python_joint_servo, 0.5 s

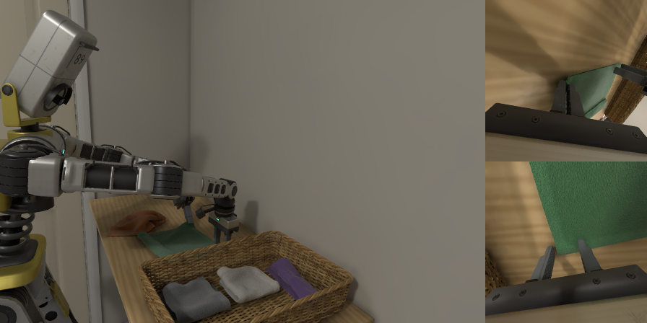R joints 84 10 -107 49 -78 70 -157, 569 -86 19, -2 8 -100, -25 97 8, 42. L joints 63 41 -76 73 107 -60 -157, 525 142 25, 5 -62 -78, 6 -78 62, 4. Torso joints 446. Base. Camera 181 -1028 532, 43 88 -21, 90 -43 4
right.servo_j([1.464, 0.179, -1.871, 0.851, -1.364, 1.229, -2.746])
right.gripper.move(0.042)
left.servo_j([1.100, 0.711, -1.335, 1.274, 1.874, -1.054, -2.740])
left.gripper.move(0.004)
torso.move(0.446)
base.move(0.000, 0.000, 0.000)

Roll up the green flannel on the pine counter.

right.servo_j([1.442, 0.163, -1.872, 0.818, -1.367, 1.218, -2.762])
left.servo_j([1.099, 0.709, -1.333, 1.267, 1.877, -1.055, -2.745])
left.gripper.move(0.002)
